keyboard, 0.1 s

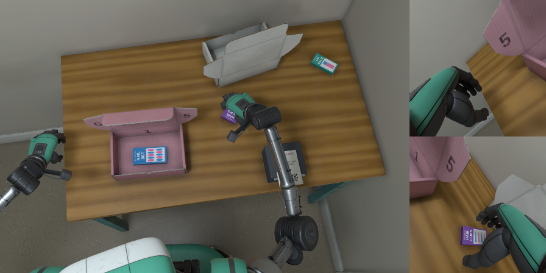R 92 1198 463, 0 100 2, -59 -1 81, 76, tips 15 2 125, 21 92 126, 4 92 125, -13 92 122, -27 92 108. L -456 1188 352, 1 98 18, -3 18 -98, 35, tips 15 -22 125, 21 -72 125, 4 -72 126, -13 -72 122, -27 -74 109. Base. Camera 2111, 0 95 31, 100 0 0

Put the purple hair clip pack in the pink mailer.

R> d1 w11 i1 q4 l1
